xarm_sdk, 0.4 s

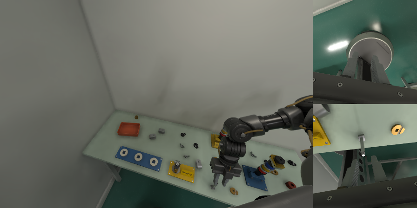R 229 -343 102, -35 13 -93, -36 -93 0, 28. L 190 260 19, 0 0 -100, 50 -87 0, 30. Base. Camera 132 -17 747, 73 -15 -67, -21 -98 0
right.set_servo_cartesian([229.0, -343.3, 102.3, -180.0, 22.0, -20.8])
right.set_gripper_position(220)
left.set_servo_cartesian([189.6, 259.7, 18.6, -179.9, 0.0, 30.1])
left.set_gripper_position(231)
base.move(0.0, 0.0, 0.0)

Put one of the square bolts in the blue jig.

right.set_servo_cartesian([229.8, -342.6, 51.7, -180.0, 22.0, -20.9])
left.set_servo_cartesian([189.8, 259.6, 18.5, -179.9, 0.0, 30.1])
